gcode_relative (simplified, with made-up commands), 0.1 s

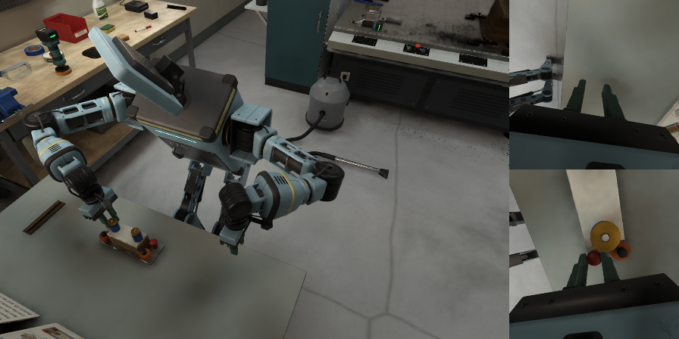R 477 -101 63, 0 21 -98, 100 -1 0, 24. L 443 374 168, 0 0 -100, 100 -1 0, 30. Base. Camera 894 610 994, -65 -27 -71, -39 92 1

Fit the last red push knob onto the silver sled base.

T1 G91 G1 X0.0 Y0.1 Z-3.0 A0.0 B0.0 C0.0 S0.0
